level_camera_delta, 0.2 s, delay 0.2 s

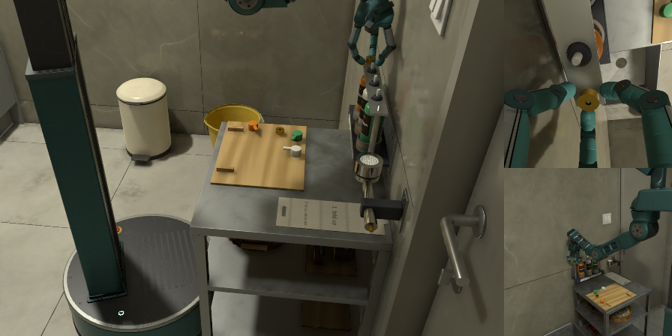R 311 540 1192, 9 100 2, -67 4 74, 31, tips 0 -25 153, 21 12 152, -19 11 153. Base. Camera 773, 1 60 80, 100 -1 0

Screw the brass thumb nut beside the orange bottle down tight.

R500501500500500500485t500508497i490494496m511494495 B500500500
